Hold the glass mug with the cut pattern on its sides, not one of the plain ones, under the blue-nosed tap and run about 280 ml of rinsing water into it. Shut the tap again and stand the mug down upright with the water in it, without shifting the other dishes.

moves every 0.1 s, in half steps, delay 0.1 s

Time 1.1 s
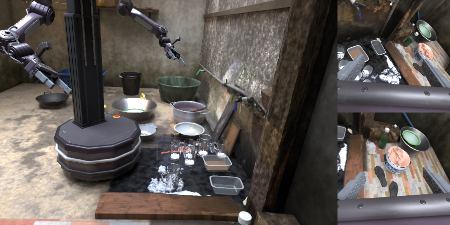C521 R405561457578552467490458410110e350495547 L523556624549551429441459431110e428477662

hold
R500504500 L500504500
R500516500e500516500 L500516500e500516500
R500532500e500534500 L498530499e498534499
R500544500e500542500 L498544499e500542500
R498550499e501542496 L500550500e504544501
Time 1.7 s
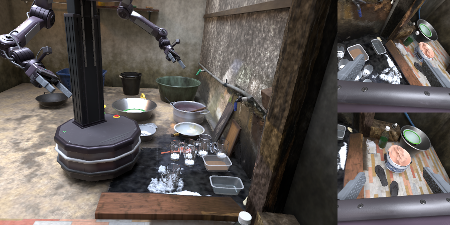C521 R405567457578552467490458410110e350499547 L523561624548551429441459431110e429481661

R498548499e499542497 L500546500e503542499
R500542500e500542500 L500540500e500542500
R500540500e502542501 L500538500e500542500
R500540500e500540500 L498540499e500540500
R500538500e500538500 L498538499e500538500
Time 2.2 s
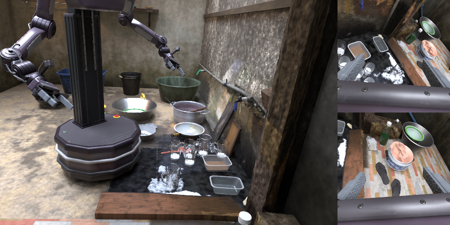C521 R405581457579552467490458410110e350513546 L523575624549550429441459431110e429495661

R498532499e499538502 L500532500e497536501
R498522499e498534506 L500520500e492532502
hold
R499500502
hold
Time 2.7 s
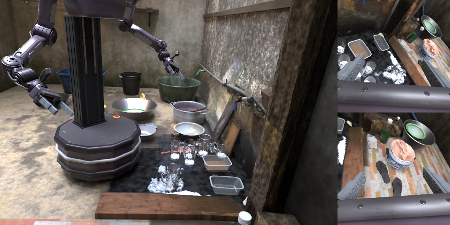C521 R405585456578552467490458410110e350519547 L523579624549551429441459431110e428501662

hold
hold
R500500500483488507500 L505498496
R500500500463474515500 L510498492502498501500
R498500499441462525500 L520494485503494502500
R498500499425450531500 L528492478503492502500
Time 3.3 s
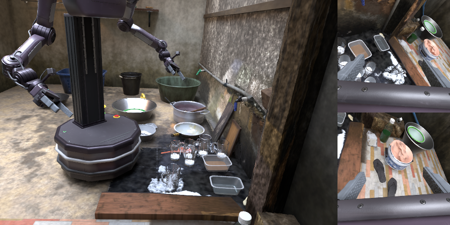C521 R405585457578552467505441419110e346518547 L525579623549551430442459430110e428502661

R498500499418446533500 L539490471503490502500
R498500499418446533500 L548488465505488503500
R500500500417446535500 L560484456507486505500e512528472
R500500500417444535500 L567482449508482506500
R500500500417444535500 L575482445508480506500
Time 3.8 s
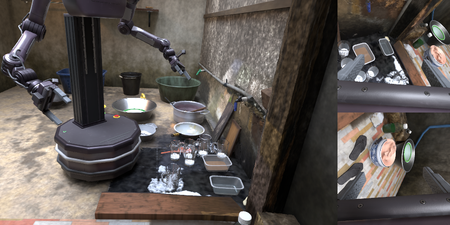C521 R405585456578552466551415488110e337514544 L536576615554556437450460423110e430507656

R500500500418446533500 L579480443508480506500
R499500502418446533500 L580478444510480507500e548536463
R499500502417446535500 L580474444510480507497e551534458
R500500500417446535500 L575468448511478505500e555528460
R498500499418446533500 L569462453511478505492e557522464
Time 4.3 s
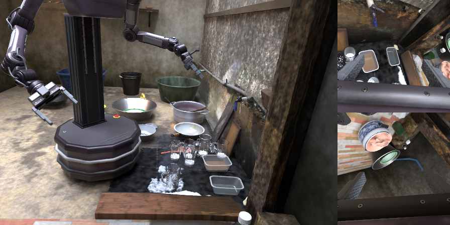C521 R405585457578552467554469578110e325507537 L560570597562565455471466411110e445518644

R497500501418444533500 L565454460510478507500e558518465
R499500502417446535500 L561444464508478506489e561514464
R500498500417446535500 L555434470508478506500e563508466
R499498502417446535500 L549428475510478507490e564504464
R499498502418446533500 L544418482510478507500e567500463
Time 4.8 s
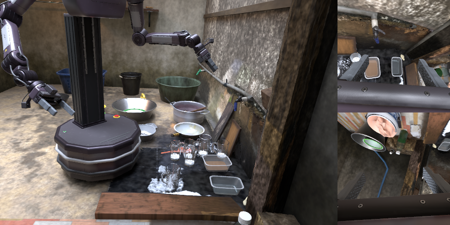C521 R405585456578552467503551586110e317500527 L577555587565572475493473404087e462521634

R499500502418444533500 L539410486510478507489e569498460
R497500501417446535500 L538408487510478507500e572492455
R498500499417446535500 L537406489512478508489e578484454
R500498500418446533500 L536406491512478508500e581476457
R499498502418446533500 L536404491510476507489
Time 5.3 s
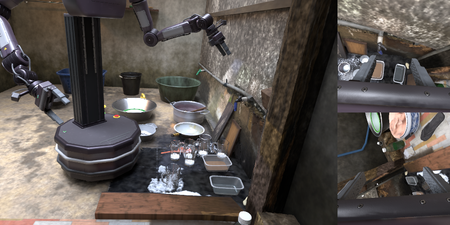C521 R405586456578553467453585523110e313494518 L588533583563577494513481403062e478519625

R498500503417444535500 L535406488510476507500
R499500502424448532500 L534406490510478507491
R500498500453468519500 L533410491510478507500
R500498500484490506500 L530416492508480506493
L526426494507484505500
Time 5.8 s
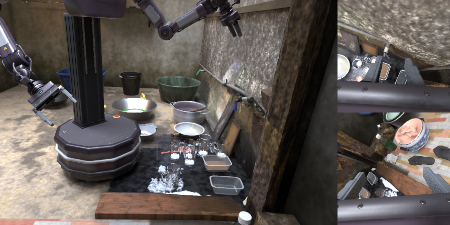C521 R405586456579552467439557445110e312488508 L598505579556581516537494407035e505503612

L522438493505486503496
L518450495505488503500
L512460496505490503500
L508472498
L506484499501498498500
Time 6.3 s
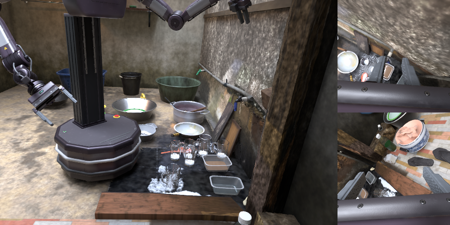C521 R405586456578552467439556445110e312488508 L604490577550582527548500412031e514491606

L501492498501498498500
hold
hold
L499500502
hold
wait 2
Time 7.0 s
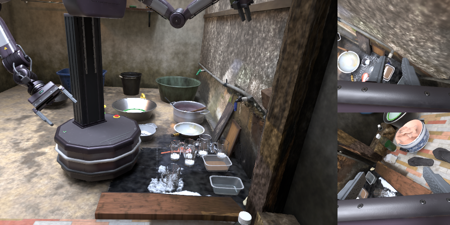C521 R405586456578552467439557445110e312488508 L604489577550582528549500413031e514490606

L496498502
hold
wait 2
R502498501500498500500
R506496502497496501500
R512494504496492499500 L499498502
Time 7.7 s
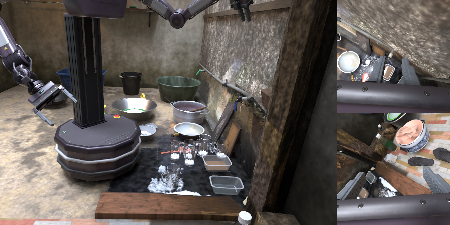C521 R405585457579552468440556443110e312488507 L604489577550582528549500413031e514490606

R517492507494488501500
R523490509493484503500
R530490509492480502500
R538488509490476500500
R541484511489472502500
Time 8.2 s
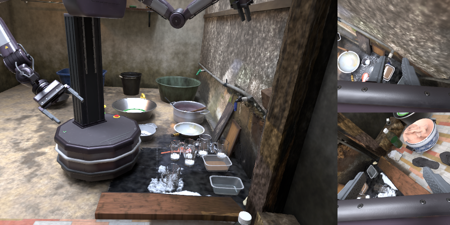C521 R413583459583551478450551430110e314488501 L604489577550582528549500413031e514490606

R544482514486468503500
R546482515486466503500
R549480517486466503500
R550474520486468503500
R547468523486468503500
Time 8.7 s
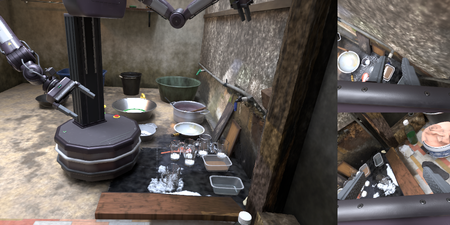C521 R425578462586552495471540413110e318487493 L604489577550582528549500413031e514490606

R546464525486466503500
R546460529485466504500
R548454533485466504500
R547448537486466503500
R546444539486468503500
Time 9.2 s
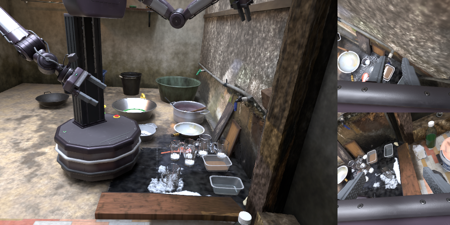C521 R440566471582555517503525403110e325483481 L604489577550582528549500413031e514490606

R545440541488468504500
R545438544488466504500
R544438542486466503500
R545438541486466503500
R545440541486466503500
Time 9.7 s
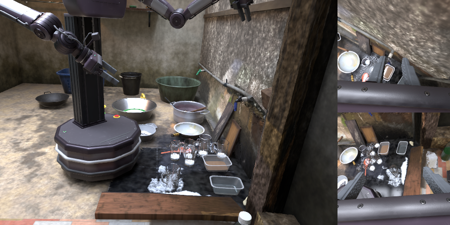C521 R452551481573561532530514406110e330483476 L604489577550582528549500413031e514490606

R545440541486468503500
R540442540486470503500
R537446538489470502500
R533452533491474503500
R529460525491478503500
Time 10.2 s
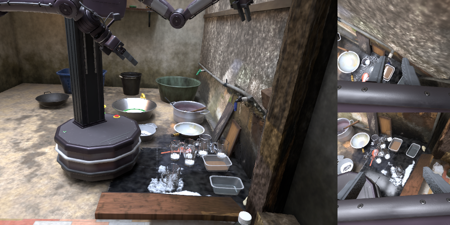C521 R464534493559568544558503419110e350489468 L604489577550582528549500413031e514490606

R522468520493482500500
R516474516496486499500
R509482511497492501500
R506488509497496501500
hold
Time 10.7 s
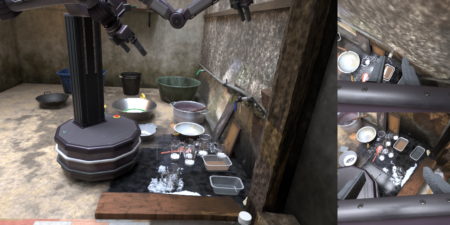C521 R469528496553571547567500426110e359490466 L604489577550582528549500413031e514490606

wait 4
R497498501
hold
hold
hold
R497500501 L497500501
R497504501e508512503 L497504501
R498512499e508520503 L497510501e502510501
